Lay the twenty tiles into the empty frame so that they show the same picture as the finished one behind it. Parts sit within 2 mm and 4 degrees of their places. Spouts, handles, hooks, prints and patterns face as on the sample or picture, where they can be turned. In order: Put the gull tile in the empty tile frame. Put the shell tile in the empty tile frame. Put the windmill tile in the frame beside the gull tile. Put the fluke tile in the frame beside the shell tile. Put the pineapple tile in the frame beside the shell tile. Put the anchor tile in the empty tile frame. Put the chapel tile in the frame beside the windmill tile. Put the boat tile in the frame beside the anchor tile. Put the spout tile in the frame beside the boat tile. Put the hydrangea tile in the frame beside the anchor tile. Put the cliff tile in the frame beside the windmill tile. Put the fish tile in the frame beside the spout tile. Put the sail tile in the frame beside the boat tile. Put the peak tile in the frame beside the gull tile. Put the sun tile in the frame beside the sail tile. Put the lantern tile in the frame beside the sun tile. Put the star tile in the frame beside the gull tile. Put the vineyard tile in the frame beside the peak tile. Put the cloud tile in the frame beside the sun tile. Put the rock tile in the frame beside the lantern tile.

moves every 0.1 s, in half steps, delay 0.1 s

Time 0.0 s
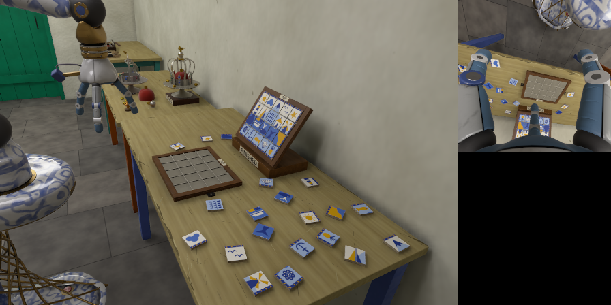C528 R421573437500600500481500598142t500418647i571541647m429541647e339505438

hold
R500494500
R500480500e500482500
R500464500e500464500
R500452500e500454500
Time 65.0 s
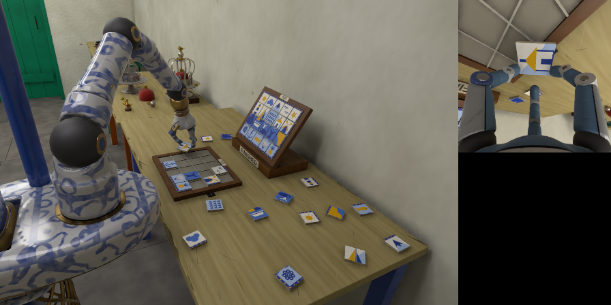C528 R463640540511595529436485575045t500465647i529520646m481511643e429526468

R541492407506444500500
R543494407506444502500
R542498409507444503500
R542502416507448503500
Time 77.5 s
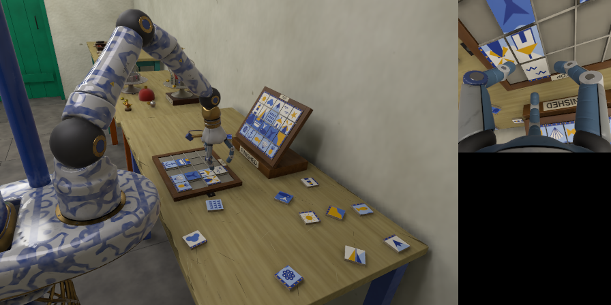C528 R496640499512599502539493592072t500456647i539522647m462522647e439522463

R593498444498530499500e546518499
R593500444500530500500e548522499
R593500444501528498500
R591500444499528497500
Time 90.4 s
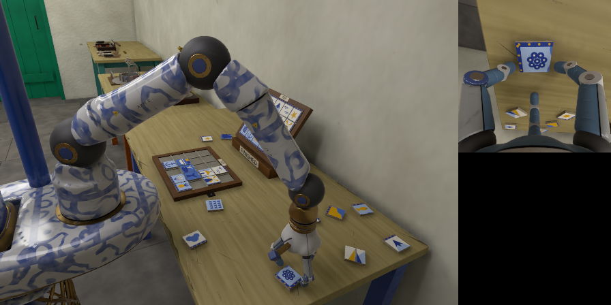C528 R550651385510599509484493599071t500456647i538522647m462522647e490529394

R502508501t500512500i489494500m510494500
Rt500512500i490494500m511494500
Rt500501499i497498499m502499499
Rt500503498i493495497m503499498
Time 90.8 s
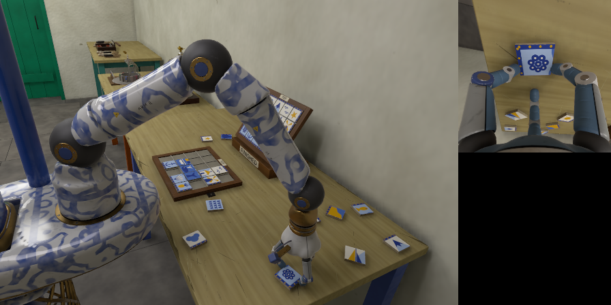C528 R550652385510599509484493599054t500465647i532520648m472516647e490530393

Rt500506497i489492495m505497497
Ri490492497
Rt500510498i490491497m506496499
R499498502i492490498
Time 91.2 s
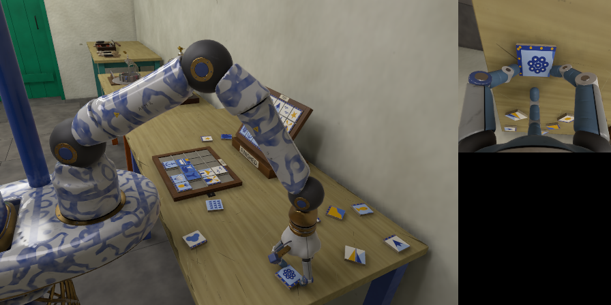C528 R551652385511599509484493599050t500464646i529520646m476514644e491530393

R492488510501504498500
R484476519501508498500i492488497
R467468539500514500500
R452470556500522500500
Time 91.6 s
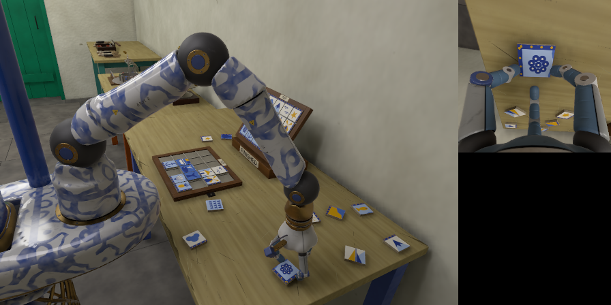C528 R548649388512599508488493599047t500465646i529520646m479512644e489527395

R440474571500528500500
R432476579500532500500
R431480582500534500500i492487497
R430484584501534498500
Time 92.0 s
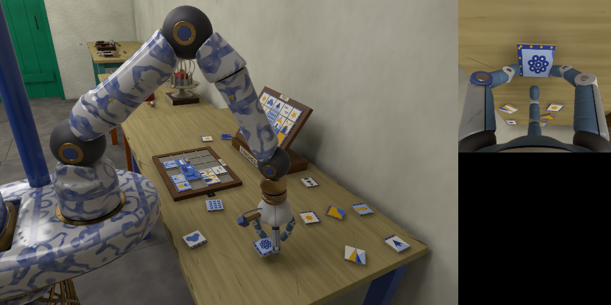C528 R535644404514599506509493599047t500465646i529520646m479511644e480517405

R430488584501534498500e452472573
R430490584500534500500e447478578
R430490584500534500500e444482577
R430492584500534500500e439486577
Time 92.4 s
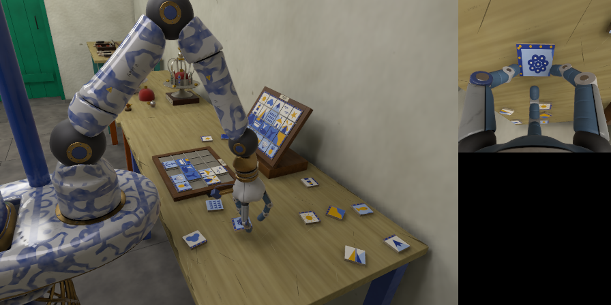C528 R521641421517599502534492594047t500465646i530520647m479511644e470510420

R430492584500534500500e434492579
R432494585500532500500e425498580
R431494587501534498500i492487496e418504582
R429496586501534498500e411508579
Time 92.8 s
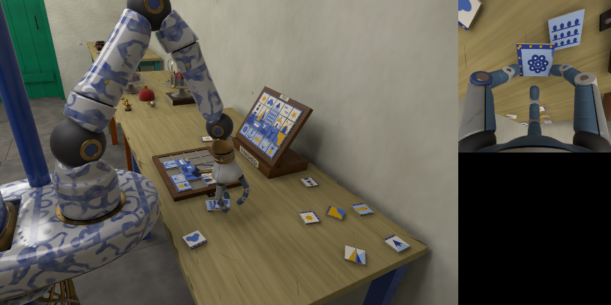C528 R506640439518598498556491583047t500465646i530520647m479511644e455508436

R429496586501534498500
R429496586498532499500
R429496586498532499500
R429498586501534498500
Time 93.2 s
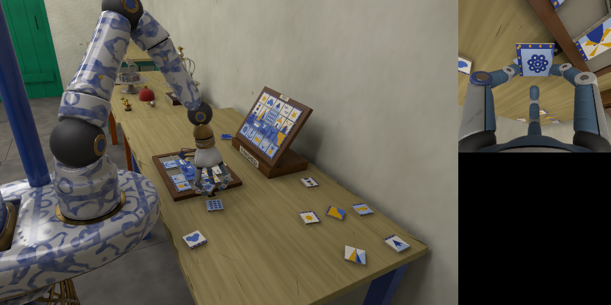C528 R491639457518598493574491566047t500464647i531519647m479511644e435511452

R431500587501534498500
R431500587500534500500
R429500586500534500500e409546533
R429500586501534498500e416548527
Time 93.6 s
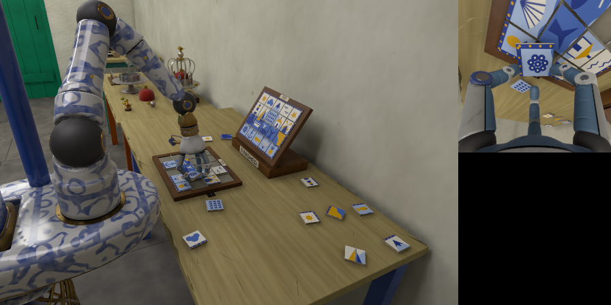C528 R478639473517598489587490548047t500464647i531519647m479511644e415518462

R429502586501534498500e429548521
R432502585500534500500
R433504583500534500500
R433504583500534500500
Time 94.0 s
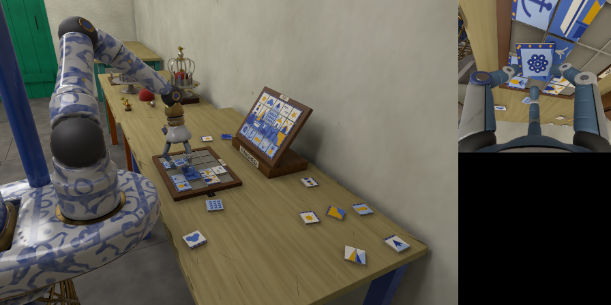C528 R463639491515598484596489525047t500464647i531519647m479511644e399529467

R437506578500532500500
R444508570500528500500e478546517
R456508556500522500500e485540516
R467508541500516500500e493528512
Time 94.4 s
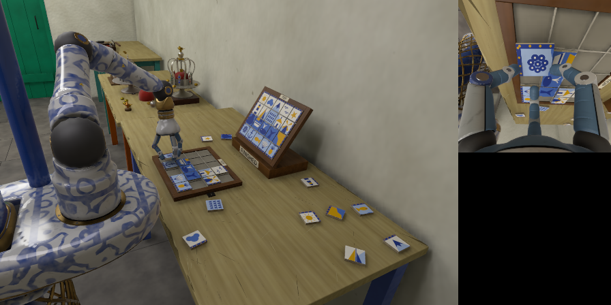C528 R449641507512597480599489503047t500464647i531519647m479511644e392539471

R482506523502510501500e499516508
R493506512
R498502506502502501500i492487497
R500500500
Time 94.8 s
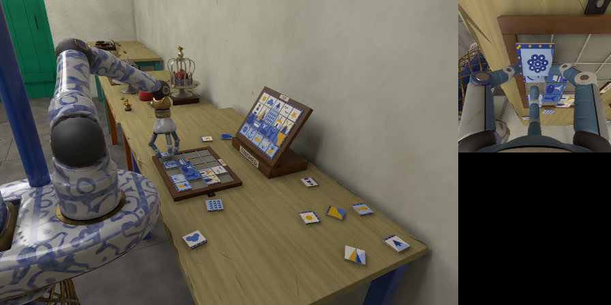C528 R444642513510597479599488495047t500464647i531519647m479511644e390543472

hold
hold
hold
R500508500507500503500
